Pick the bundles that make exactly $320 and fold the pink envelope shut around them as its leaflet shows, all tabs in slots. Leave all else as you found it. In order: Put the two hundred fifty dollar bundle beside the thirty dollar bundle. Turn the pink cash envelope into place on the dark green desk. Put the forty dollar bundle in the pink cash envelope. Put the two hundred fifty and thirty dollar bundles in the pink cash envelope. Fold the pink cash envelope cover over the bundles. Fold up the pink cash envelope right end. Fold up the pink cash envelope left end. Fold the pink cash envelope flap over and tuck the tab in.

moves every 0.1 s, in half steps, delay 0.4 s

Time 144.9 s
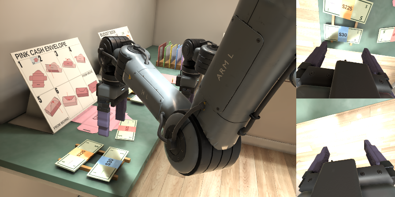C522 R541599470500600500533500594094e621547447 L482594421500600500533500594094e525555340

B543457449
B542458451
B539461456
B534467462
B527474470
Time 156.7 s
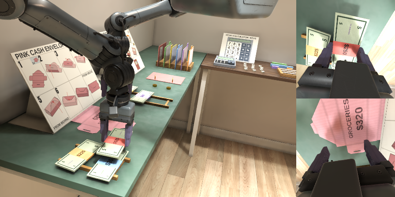C522 R474608501500600500404500529094e528513542 L484614427500600500598500478065e426509392

R462514435
R478508458
R489504481
R496502494
hold
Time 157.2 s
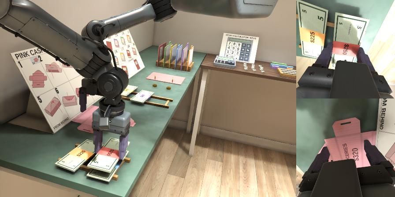C522 R459614474501600500404501529094e512516515 L482615415500600500596500473065e427508374

hold
R499520502
R499538502 L500502500
R500542500 L501514498
R500538500 L500526500
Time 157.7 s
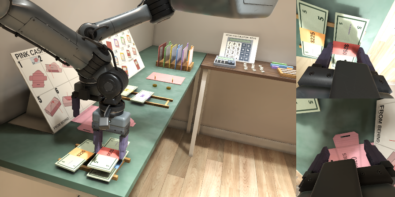C522 R456615468500600500404500529094e510516508 L482615415500600500596500473065e427508374

R500528500 L500530500
R500520500500500500460 L500526500500500500517
R499510502500500500460
R500504500500500500460 L500502500
L500500500
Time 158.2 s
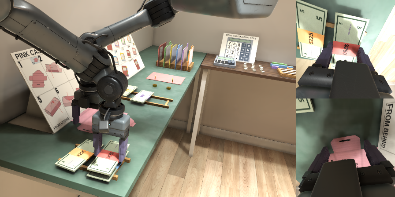C522 R455624469500600500404500529094e510519503 L482618415500600500596500473065e428509374

hold
R505504498500500500460
R505504498500500500490 L503498499
R505504498500500500490 L503484499
R505504498500500500490 L502470501
